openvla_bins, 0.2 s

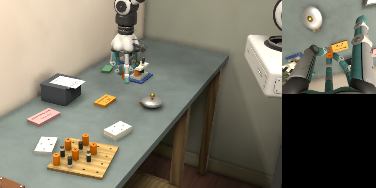R -63 -87 1441, -5 90 43, -98 -13 15, 15, tips 0 -15 146, 100 -32 140, 10 13 146, -8 12 146, -89 -29 145. Camera 673, 5 -90 -43

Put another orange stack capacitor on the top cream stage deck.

136 113 160 127 126 127 0 128 126 129 128 128 128 129 129 129 127 129 129 128 128 128
